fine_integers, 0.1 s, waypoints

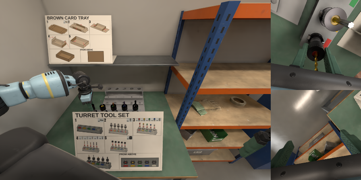R 319 -280 303, 0 1 -100, 17 99 1, 110. L 435 453 147, 0 0 -100, -82 -57 0, 37. Base. Camera 113 30 606, 76 28 -58, 34 -94 0
31918,-27960,30284,-2670,-31252,-153,11000,43494,45299,14715,27807,-14578,-9,3682,0,0,0

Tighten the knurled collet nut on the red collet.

31858,-27988,30264,-2674,-31393,-137,11000,43502,45375,14573,23230,-21038,84,140,11,33,-3
